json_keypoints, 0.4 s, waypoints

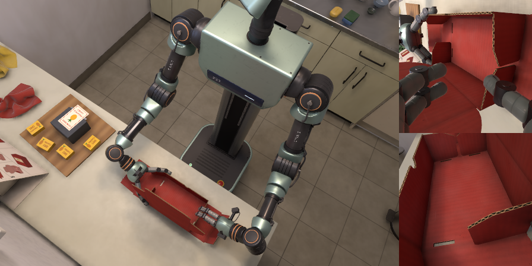R 505 -91 52, 1 88 -47, 99 -8 -13, 126, tips 0 -82 140, 12 76 144, -12 79 144. L 507 136 115, -1 -82 -57, 0 57 -82, 40, tips 0 29 145, 12 -28 147, -12 -28 146. Base. Camera 715 147 1244, -40 -17 -90, -53 84 8
{"right": {"points": [503.4, -197.0, 108.5, 432.3, -85.3, 61.5, 576.7, -96.7, 43.0], "thumb": [0.0, -81.9, 140.5], "index": [11.5, 76.1, 144.3], "middle": [-11.5, 78.6, 143.6]}, "left": {"points": [507.5, 234.6, 184.0, 506.6, 153.6, 90.6, 506.5, 119.2, 139.4], "thumb": [0.0, 28.8, 145.4], "index": [11.5, -28.2, 146.8], "middle": [-11.5, -27.8, 146.4]}, "base": [0.0, 0.0, 0.000]}

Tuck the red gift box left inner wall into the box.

{"right": {"points": [502.5, -196.8, 105.4, 431.6, -84.9, 58.5, 576.1, -96.6, 39.9], "thumb": [0.0, -77.4, 143.8], "index": [11.5, 75.9, 145.2], "middle": [-11.5, 71.7, 146.5]}, "left": {"points": [508.0, 246.5, 202.1, 506.7, 175.8, 101.9, 506.7, 141.6, 138.7], "thumb": [0.0, 20.9, 143.9], "index": [11.5, -21.4, 145.8], "middle": [-11.5, -21.7, 145.4]}}
